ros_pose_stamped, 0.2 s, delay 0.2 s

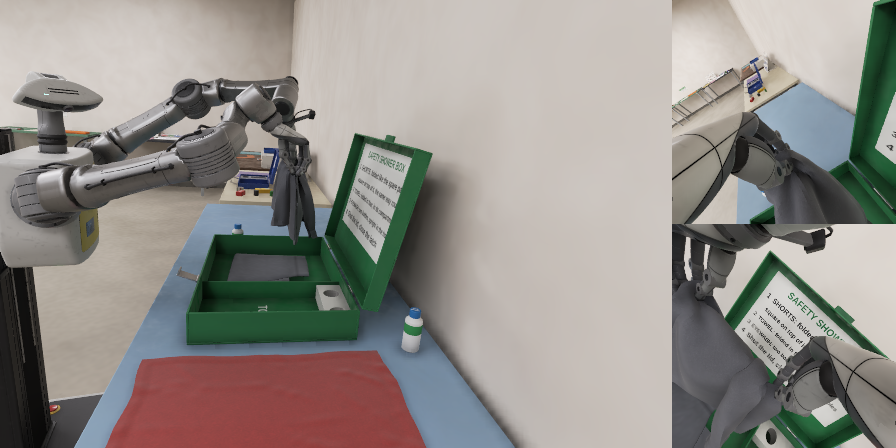R 690 -85 384, 10 -2 -99, 99 7 10, 0, tips 18 48 132, 26 62 136, 4 61 136, -11 54 132. L 736 127 385, 12 -2 -99, -19 -98 0, 0, tips 19 -52 131, 26 -65 136, 5 -62 135, -11 -57 132. Base. Camera 379 -1253 557, 35 90 -26, 94 -34 8
right_pose: {position: {x: 0.6901, y: -0.0846, z: 0.3843}, orientation: {x: 0.681, y: 0.731, z: 0.027, w: 0.047}}
right_gripper: {position: 0.0000}
right_thumb: {thumb_x: 0.0184, thumb_y: 0.0484, thumb_z: 0.1319}
right_index: {index_x: 0.0258, index_y: 0.0620, index_z: 0.1362}
right_middle: {middle_x: 0.0040, middle_y: 0.0610, middle_z: 0.1358}
right_ring: {ring_x: -0.0109, ring_y: 0.0539, ring_z: 0.1316}
left_pose: {position: {x: 0.7360, y: 0.1270, z: 0.3848}, orientation: {x: 0.994, y: -0.094, z: 0.062, w: 0.004}}
left_gripper: {position: 0.0000}
left_thumb: {thumb_x: 0.0190, thumb_y: -0.0517, thumb_z: 0.1310}
left_index: {index_x: 0.0259, index_y: -0.0651, index_z: 0.1363}
left_middle: {middle_x: 0.0053, middle_y: -0.0624, middle_z: 0.1350}
left_ring: {ring_x: -0.0114, ring_y: -0.0571, ring_z: 0.1317}
base: {forward: 0.0000, left: 0.0000, turn_left: 0.000}

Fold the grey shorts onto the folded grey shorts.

right_pose: {position: {x: 0.7200, y: -0.0877, z: 0.3602}, orientation: {x: 0.674, y: 0.732, z: 0.050, w: 0.082}}
right_thumb: {thumb_x: 0.0234, thumb_y: 0.0845, thumb_z: 0.1097}
right_index: {index_x: 0.0200, index_y: 0.0343, index_z: 0.1228}
right_middle: {middle_x: 0.0052, middle_y: 0.0459, middle_z: 0.1280}
right_ring: {ring_x: -0.0109, ring_y: 0.0538, ring_z: 0.1316}
left_pose: {position: {x: 0.7662, y: 0.1245, z: 0.3617}, orientation: {x: 0.990, y: -0.085, z: 0.111, w: 0.008}}
left_thumb: {thumb_x: 0.0230, thumb_y: -0.0845, thumb_z: 0.1100}
left_index: {index_x: 0.0206, index_y: -0.0369, index_z: 0.1228}
left_middle: {middle_x: 0.0054, middle_y: -0.0494, middle_z: 0.1287}
left_ring: {ring_x: -0.0113, ring_y: -0.0569, ring_z: 0.1312}
base: {forward: -0.0002, left: 0.0001, turn_left: 0.000}
